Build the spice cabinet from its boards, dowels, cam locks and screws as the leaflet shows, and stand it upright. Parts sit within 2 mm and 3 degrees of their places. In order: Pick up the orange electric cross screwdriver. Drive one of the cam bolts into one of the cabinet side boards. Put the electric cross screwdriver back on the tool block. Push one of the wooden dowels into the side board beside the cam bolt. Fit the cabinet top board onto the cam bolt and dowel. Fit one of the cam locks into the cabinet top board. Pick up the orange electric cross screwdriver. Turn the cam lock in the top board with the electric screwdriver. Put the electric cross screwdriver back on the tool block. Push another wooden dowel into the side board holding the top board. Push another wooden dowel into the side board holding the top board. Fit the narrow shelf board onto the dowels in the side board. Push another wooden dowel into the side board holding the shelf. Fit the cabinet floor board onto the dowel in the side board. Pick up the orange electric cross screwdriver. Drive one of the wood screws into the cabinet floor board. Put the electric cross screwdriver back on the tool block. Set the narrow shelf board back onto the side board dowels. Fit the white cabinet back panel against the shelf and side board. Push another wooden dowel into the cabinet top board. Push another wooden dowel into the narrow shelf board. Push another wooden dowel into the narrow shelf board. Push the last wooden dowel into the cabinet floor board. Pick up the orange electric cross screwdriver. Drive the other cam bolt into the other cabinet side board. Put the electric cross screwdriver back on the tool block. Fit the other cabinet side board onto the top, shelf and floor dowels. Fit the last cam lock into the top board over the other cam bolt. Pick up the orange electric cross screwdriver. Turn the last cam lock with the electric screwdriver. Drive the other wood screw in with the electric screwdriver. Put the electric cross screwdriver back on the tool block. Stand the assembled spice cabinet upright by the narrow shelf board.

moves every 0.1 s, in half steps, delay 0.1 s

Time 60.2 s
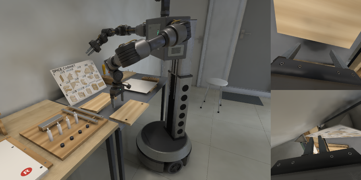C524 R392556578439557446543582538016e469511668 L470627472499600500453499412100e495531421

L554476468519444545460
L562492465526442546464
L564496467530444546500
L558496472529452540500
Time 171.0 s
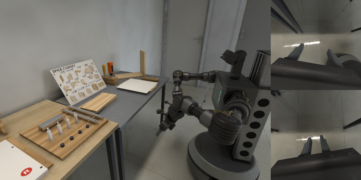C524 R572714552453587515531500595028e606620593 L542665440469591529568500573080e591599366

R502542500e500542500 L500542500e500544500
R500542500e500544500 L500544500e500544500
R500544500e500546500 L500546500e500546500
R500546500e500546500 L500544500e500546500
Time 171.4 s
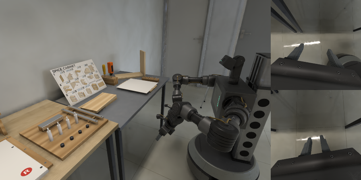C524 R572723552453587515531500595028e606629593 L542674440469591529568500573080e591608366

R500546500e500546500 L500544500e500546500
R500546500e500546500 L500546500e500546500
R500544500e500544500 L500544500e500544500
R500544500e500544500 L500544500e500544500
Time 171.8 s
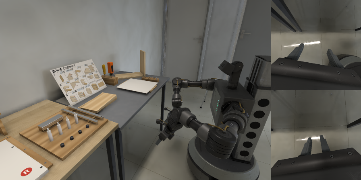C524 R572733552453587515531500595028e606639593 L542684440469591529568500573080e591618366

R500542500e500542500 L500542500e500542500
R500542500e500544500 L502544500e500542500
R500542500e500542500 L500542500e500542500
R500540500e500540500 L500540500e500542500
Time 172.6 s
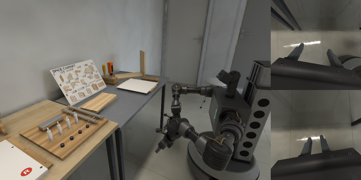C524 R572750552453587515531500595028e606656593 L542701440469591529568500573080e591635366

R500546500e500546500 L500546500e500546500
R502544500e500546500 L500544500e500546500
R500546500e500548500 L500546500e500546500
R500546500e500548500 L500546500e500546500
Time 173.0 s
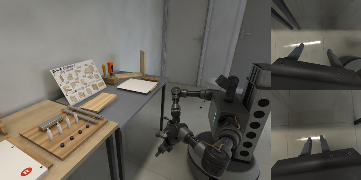C524 R572760552453587515531500595028e606666593 L542711440469591529568500573080e591645366

R500548500e500546500 L500546500e500546500
R500544500e500544500 L502544500e500544500
R500542500e500542500 L502542500e500542500
R500540500e500542500 L500542500e500542500
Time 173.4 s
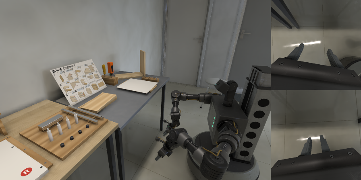C524 R572769551453587515531500595028e606675593 L542720440469591529568500573080e591654366

R500542500e500542500 L500542500e500542500
R500542500e500542500 L500542500e500542500
R500540500e500540500 L500538500e500540500
R500540500e500540500 L500540500e500540500
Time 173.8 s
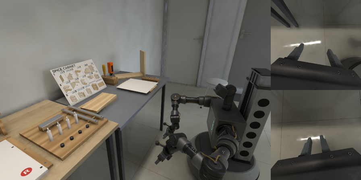C524 R572778552453587515531500595028e606684593 L542729440469591529568500573080e591663366

R500538500e500538500 L500538500e500540500
R500538500e500538500 L500538500e500540500
R500536500e500538500 L500536500e500538500
R500532500e500534500 L500532500e500536500
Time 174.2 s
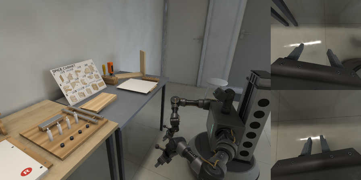C524 R572786552453587515531500595028e606692593 L542737440469591529568500573080e591671366

R500524500e500526500 L500522500e502530500
R500516500 L500514500e500520502
L500510500
hold
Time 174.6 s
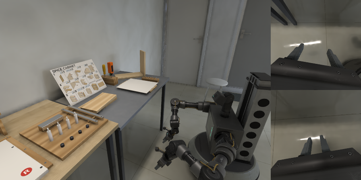C524 R572791551453587515531500595028e606698593 L542742440469591529568500573080e591677366

hold
hold
hold
hold
B505500504
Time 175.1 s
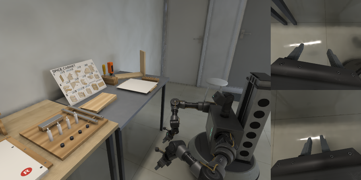C524 R572791551453587515531500595028e606698593 L542743440469591529568500573080e591678366

B514500511
B525500518
B535501525
B543501532
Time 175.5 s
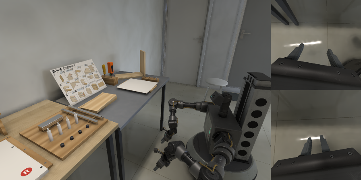C524 R565791550452587514528500596028e598698592 L539743438468591528566500575080e589678365

L500500498 B550502536
B557502541
R500502498 B563503545
L502502500 B567503548
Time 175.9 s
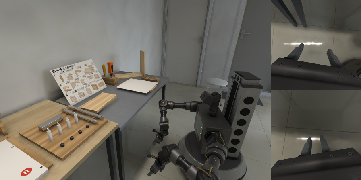C524 R540791542451587509518500598028e569698587 L525743427466591525558500582080e584678361

B570503549
B571503550
B570503551
B568503550
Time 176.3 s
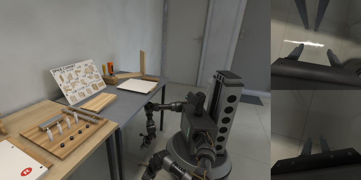C524 R506792526450587501503500600028e528698575 L508743411462591519546500589080e576678353

B565503547
B561503543
B556502539
B549502534
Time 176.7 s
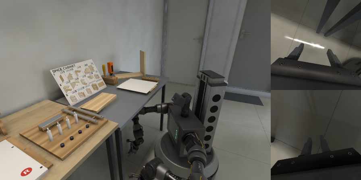C524 R476792506451587494489500599028e491698558 L495743393460591514533500595080e570678345

L500498500 B539501528
L500498500 B531501522
R500498502 B522501515
L498500502 B512501509
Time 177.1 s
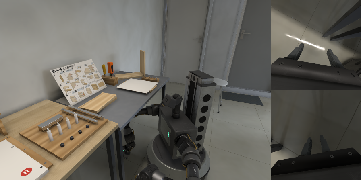C524 R459792492451587490481500598028e469698545 L487743381459591510524500597080e565678340

R500498502
hold
hold
hold
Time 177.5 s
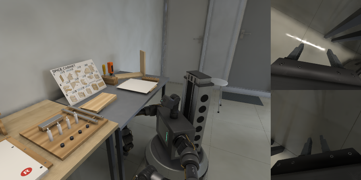C524 R456791490451587490479500598028e465698543 L485743379459591510523500597080e564678339

R506506548496514494500 B500500500
R511512593493528488500
R511516618491534487500
R513514617491534487500
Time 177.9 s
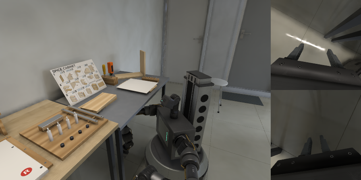C524 R457793499454588492489503599028e464699551 L485743379459591510523500597080e564678339

R513514617493536488500e504504606
R513514615493536488500e512500605
R513514617493536488500e522500609
R515516617495536488500e527504612
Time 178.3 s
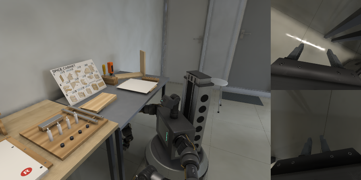C524 R459796523460592497514509599028e465700573 L485743379459591510523500597080e564678339

R513514615495536488500e535500612
R513514617495536490500
R513514615497536490500
R515514615497536490500
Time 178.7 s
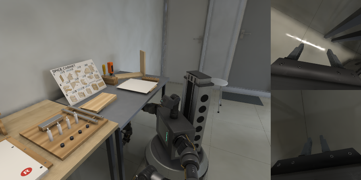C524 R462798548467594503540511591028e473700597 L485743379459591510523500597080e564678339

R513514617497538492500
R513514617497538492500e565494593
R513514617499538492500
R513512617500538494500
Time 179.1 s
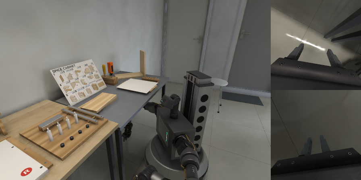C524 R465802572475596509563510577028e485700617 L485743379459591510523500597080e564678339

R515514617502538494500
R513514617502538494500
R513512617502538494500e562496549
R513512615502536496500e557494542
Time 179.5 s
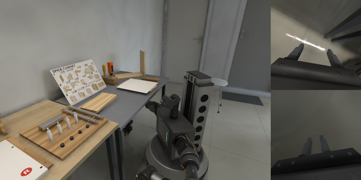C524 R468804596483597515582506557028e500700631 L485743379459591510523500597080e564678339

R513512615504536496500e557502540
R513514617504538498500
R515514617504538498500
R515512615506538498500
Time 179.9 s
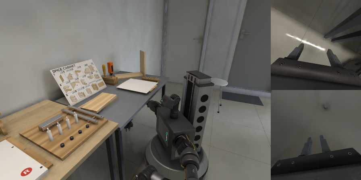C524 R471807620490598520594503533028e512700639 L485743379459591510523500597080e564678339

R513512615506538498500
R512510607506534498500
R507506570506522500500
R504502526
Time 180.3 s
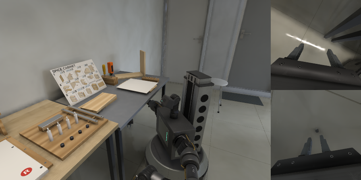C524 R473810644498597524600500507028e517701642 L485743379459591510523500597080e564678339

R500500502
hold
R500500500498496498500
R500506498487480493500
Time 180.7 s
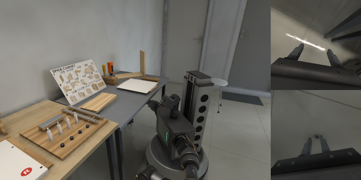C524 R474810647499597526600500503028e518701643 L485743379459591510523500597080e564678339

R502510498475464488500
R504512498467454486500
R504512498465450489500
R504512498465450493500
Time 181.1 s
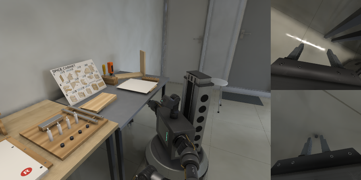C524 R474812647502599512597495525028e518701643 L485743379459591510523500597080e564678339

R504510498470454496500
R502506500480470500500
hold
R500500500
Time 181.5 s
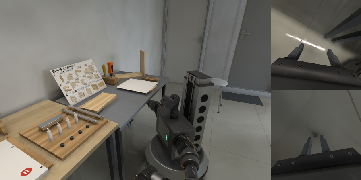C524 R475814646505600492584500554028e517703642 L485743379459591510523500597080e564678339

hold
R500502500
R500510500500500498500
R502518498500498498500
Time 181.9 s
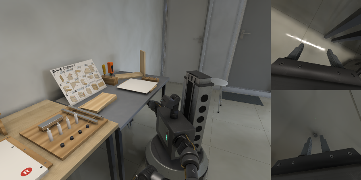C524 R475814646505599491584500554028e517703642 L485743379459591510523500597080e564678339

R502522496
R502522498500498500500
R500514498
hold
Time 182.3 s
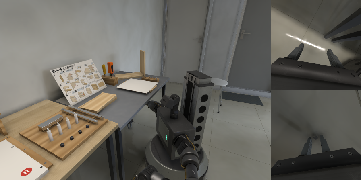C524 R475819646506599491583500555028e515705641 L485743379459591510523500597080e564678339

hold
R500500500500500500472
hold
hold
hold
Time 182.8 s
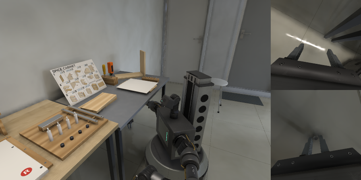C524 R475819646506599491583500555023e514706640 L485743379459591510523500597080e564678339

hold
hold
R500496500
R498474502
R496452504
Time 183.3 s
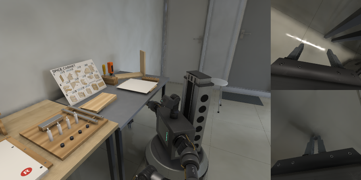C524 R475818646506599491583500555012e514705640 L485743379459591510523500597080e564678339

R496440506
R496446504
R498464504
hold
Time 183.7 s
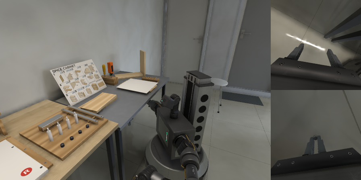C524 R474807647506599491583500555012e519701643 L485743379459591510523500597080e564678339

hold
hold
R499500454498476504500
R499498408499452508500
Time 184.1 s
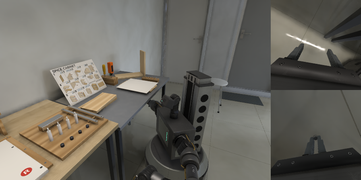C524 R475807647506599491583500556012e519700643 L485743379459591510523500597080e564678339

R497498386499442510500e496488500
R499498386499442510500e486492495
R499498386499442510500
R501500386499442508500
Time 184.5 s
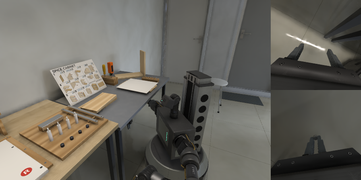C524 R474806623502600493553505585012e519699643 L485743379459591510523500597080e564677339

R499500386499442508500
R499500386499442508500
R499498386501442510500
R497498386501442510500e439504461
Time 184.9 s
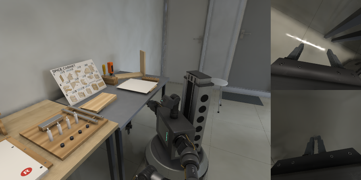C524 R474806603500600493519507598012e512700639 L485743379459591510523500597080e564678339

R499498386501442508500e430506449
R499498388503442508500e425508440
R499498388505442508500e420506430
R497498386503442508500
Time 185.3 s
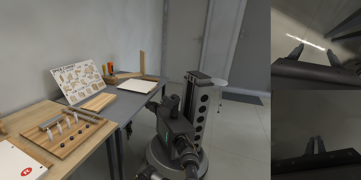C524 R474806576496600494471505596012e497701629 L485743379459591510523500597080e564678339

R497500386503442508500
R499500388505442510500
R501498386505442510500
R499498386505442508500e435502383
